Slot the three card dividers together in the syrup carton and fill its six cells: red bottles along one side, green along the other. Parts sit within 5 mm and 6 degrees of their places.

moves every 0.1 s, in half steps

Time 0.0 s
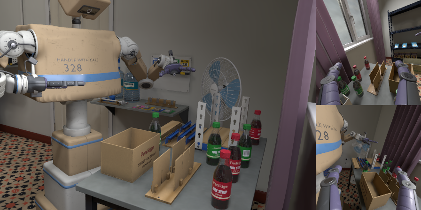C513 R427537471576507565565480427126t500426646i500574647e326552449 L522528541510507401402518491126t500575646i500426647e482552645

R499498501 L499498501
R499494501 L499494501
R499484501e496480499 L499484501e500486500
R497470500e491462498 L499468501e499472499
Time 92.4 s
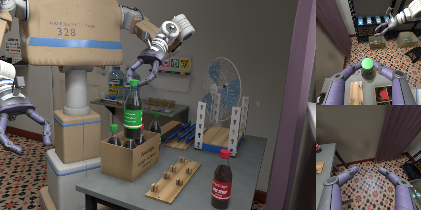C513 R432558386560562449435500424048t500468646i500532646e355528466 L484528442460564434414498550023t500519645i500479646e508501538

B500500502
B500498508
B500495518
B501493529
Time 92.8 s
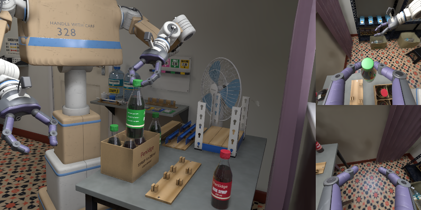C513 R437558386562562452438500421048t500468646i500532646e356528464 L487528445463564433412498547023t500519645i500479646e508501540

B501490539
B501488548
B501486556
B502484565
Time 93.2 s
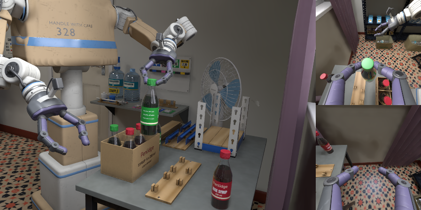C513 R458558389568562461451500413048t500468646i500532646e365528455 L498528455473564428406498533023t500519645i500479646e505501551

B502483571
B503482575
B503481579
B502480579
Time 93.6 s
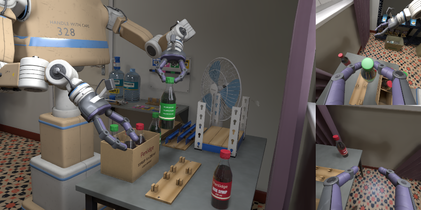C513 R488558400575562478472500404048t500468646i500532646e383528443 L513528473490564424401498511023t500519645i500479646e497501568

B502480579
B503480582
B503481579
B502482575
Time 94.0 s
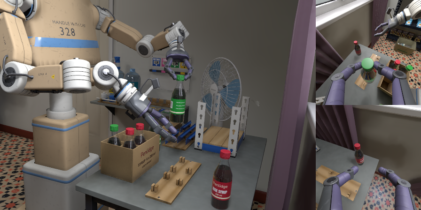C513 R516558418578562496495500400048t500468646i500532646e403528435 L522528495509564424401498487023t500519645i500479646e485501583

B502483570
B502484562
B502486557
B501488549
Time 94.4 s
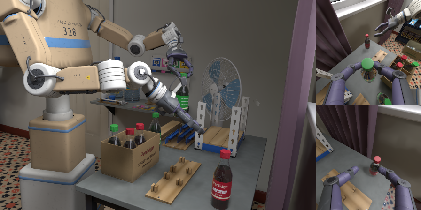C513 R532558434578562509512500401048t500468646i500532646e421528432 L526528511521564426404498471023t500519645i500479646e472501594

B501491538
B500493528
B500495518
B500498509
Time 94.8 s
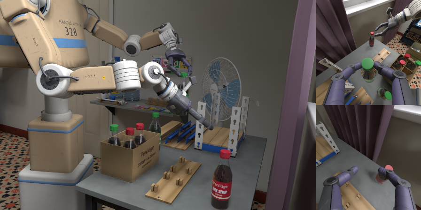C513 R540558444577562516521500402048t500468646i500532646e429528432 L527528520528564428407498462023t500519645i500479646e466501598

hold
hold
hold
hold
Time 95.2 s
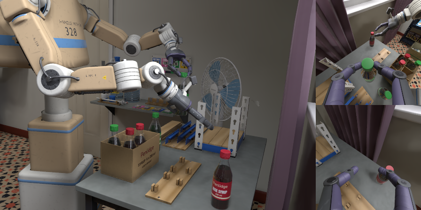C513 R540558445577562517521500402048t500468646i500532646e430528432 L527528520528564428407498462023t500519645i500479646e465501598

L480496493500502500500
L458496481500506500500e498504509
L433494467499510499500e496506513
L416494459500514497500e495508512
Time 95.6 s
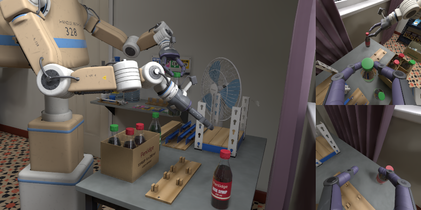C513 R540558444577562517521500402048t500468646i500532646e430528432 L517527515525564427406499467023t500519645i500479646e465503600

L405498453500516500500e494510500
L398502449500516500500e496510496
L399504448500518500500e495510490
L399510448500518500500e492516482
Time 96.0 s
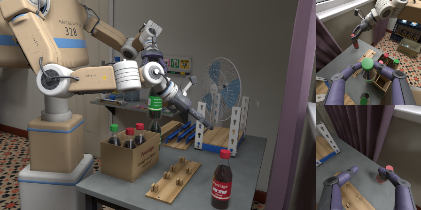C513 R540558444577562517521500402048t500468646i500532646e430528432 L496529503517564425402500478023t500519645i500479646e463505599

L398516449500518500500
L401518452500516500500
L410520454500516500500
L421524459500514500500
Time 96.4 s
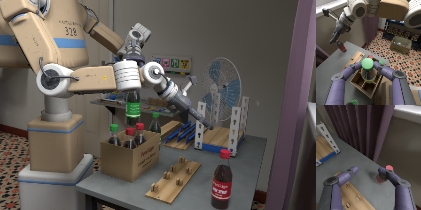C513 R540558444577562517521500402048t500468646i500532646e430528432 L478533494509564424401500488023t500519645i500479646e459511593

L446530476500508500500
L475530491499504499500
L490518499
hold
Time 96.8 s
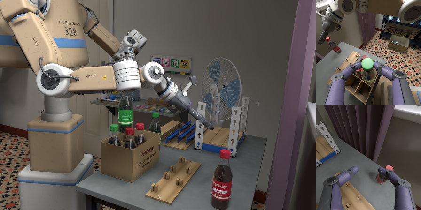C513 R540558444577562517521500402048t500468646i500532646e430528432 L471540490506564423400501492023t500519645i500479646e456516591

hold
hold
hold
hold
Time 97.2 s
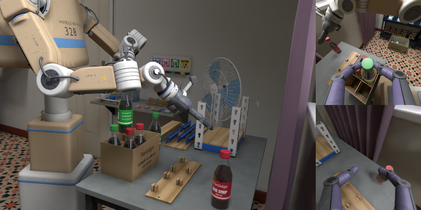C513 R540558444577562517521500402048t500468646i500532646e430528432 L471540489506564423400500492023t500519645i500479646e456516591

L497496506
L499496507
hold
hold
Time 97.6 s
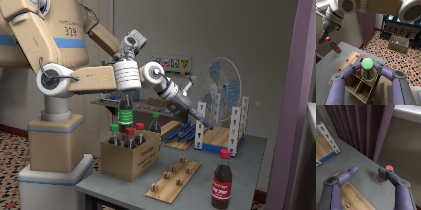C513 R540558444577562517521500402048t500468646i500532646e430528432 L471540490506564423400500492023t500519645i500479646e456516591

hold
L497506503
L496516502501500501500
L496520502
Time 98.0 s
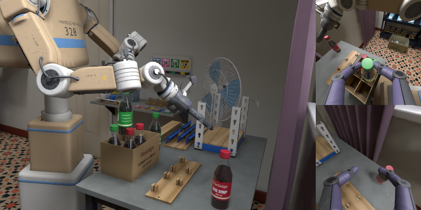C513 R540558444577562517521500402048t500468646i500532646e430528432 L471542490506564424400500492023t500519645i500479646e455517591

L497518503
L497518503
L497518503
L497520503
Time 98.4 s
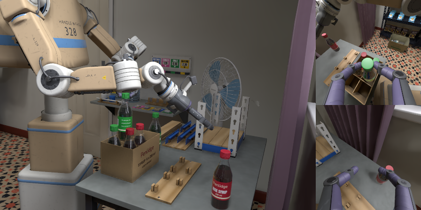C513 R540558444577562517521500402048t500468646i500532646e430528432 L471547490506565424400500493023t500519645i500479646e453519592

L497524503
L497532503
L497540503
L497548503
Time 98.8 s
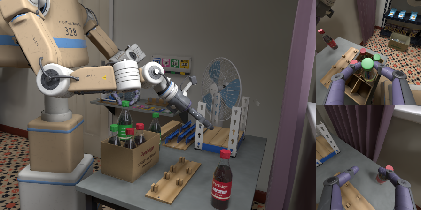C513 R540558444577562517521500402048t500468646i500532646e430528432 L471556490505565424400500493023t500519645i500479646e449523593

L497550503
L497554503
L497552503
L497546503
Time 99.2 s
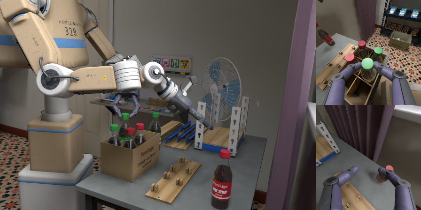C513 R540558444577562517521500402048t500468646i500532646e430528432 L471568490505565424400500493023t500519645i500479646e445527594

L497540503
L497528503
L497516503
L497504503
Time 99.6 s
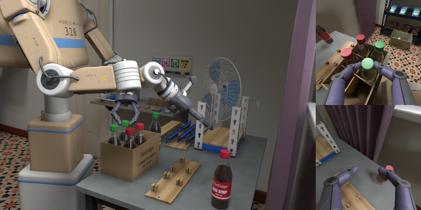C513 R540558444577562517521500402048t500468646i500532646e430528432 L471574490506564424400500493023t500519645i500479646e443528593

hold
hold
hold
R507496490500506500500 Lt500490496i500516494
R516496474499514501500 L499496501t500500501i500501500
